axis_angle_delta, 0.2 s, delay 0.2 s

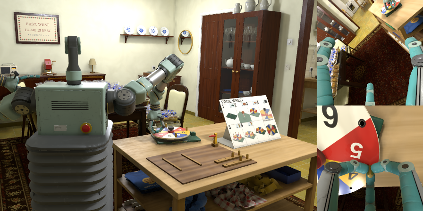R 438 -396 49, 0 0 -100, 11 99 0, 7, tips 0 -12 131, 10 5 132, -9 6 132. L 438 309 316, 39 -85 -35, -92 -33 -21, 142, tips 0 82 147, 71 -41 147, -71 -41 147. Base. Camera -1226 -269 572, 97 -9 -20, -9 -100 2

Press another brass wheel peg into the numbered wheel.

right position: -0.1 -0.1 1.8; rotation: 0.70 -0.37 0.61 0.1; gripper: 1.8; thumb: 0.0 -0.6 0.0; index: 0.5 0.3 0.0; middle: -0.6 0.3 0.0
left position: -0.1 0.0 0.0
base: 0.0 0.0 0.0
